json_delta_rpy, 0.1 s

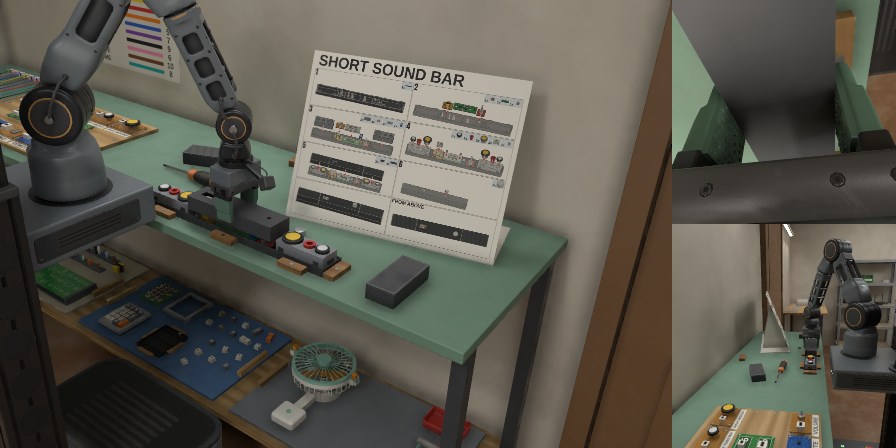R 276 -243 56, 0 0 -100, -100 -2 0, 59. Base. Camera -635 -1152 695, 72 52 -46, 60 -80 4

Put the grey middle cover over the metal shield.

{"arm": {"position": {"x": 0.1, "y": 0.1, "z": -1.4}, "grip": 0.53}}
